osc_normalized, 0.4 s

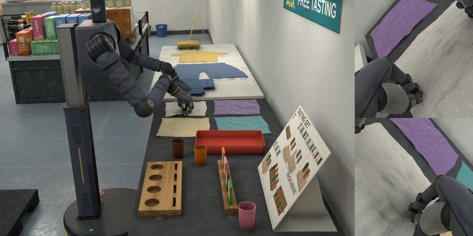R 456 58 14, 1 1 -100, 98 21 1, 0, tips 11 47 120, 20 43 123, 4 55 124, -12 45 120, -28 49 109. L 463 238 15, 1 0 -100, -95 31 -1, 0, tips 16 -42 125, 21 -49 125, 7 -45 124, -12 -47 122, -28 -49 109. Base. Camera 344 -2119 785, 3 94 -35, 100 -5 -4

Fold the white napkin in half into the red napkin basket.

[-0.003, -0.004, 0.073, 0.000, 0.000, 0.000, 1.00, 0.000, 0.000, 0.000, 0.000, 0.000, 0.000, 0.000, 0.000, 0.000, 0.000, 0.000, 0.000, 0.000, 0.000, 0.000, 0.001, -0.002, 0.081, 0.000, 0.000, 0.000, 1.00, 0.000, 0.000, 0.000, 0.000, 0.000, 0.000, 0.000, 0.000, 0.000, 0.000, 0.000, 0.000, 0.000, 0.000, 0.000, 0.000, 0.000, 0.000]
